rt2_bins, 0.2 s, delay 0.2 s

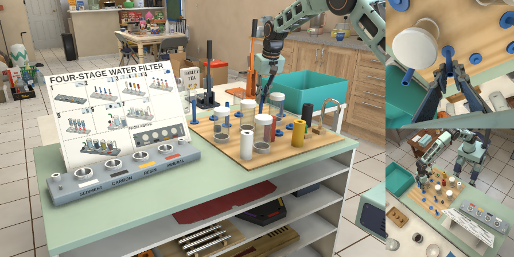R 688 -152 92, 24 -8 -97, 34 94 1, 14. Base. Camera -156 745 483, 77 -51 -39, -56 -83 -2

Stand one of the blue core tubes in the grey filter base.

0 128 129 142 128 128 128 243 128 128 128
